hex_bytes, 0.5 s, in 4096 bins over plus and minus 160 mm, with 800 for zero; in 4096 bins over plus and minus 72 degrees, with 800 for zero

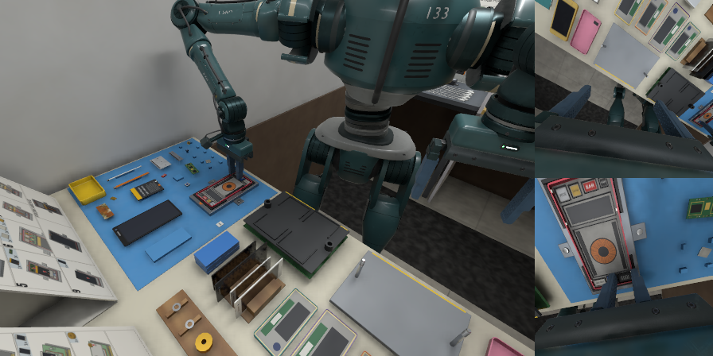R -84 501 655, -1 100 0, -72 -1 69, 25. L 296 260 283, 0 100 0, -92 0 40, 110. Base. Camera 532, 2 62 78, 100 -3 0

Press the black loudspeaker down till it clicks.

7E47F87DF800800800C51800800800800800800000800800800
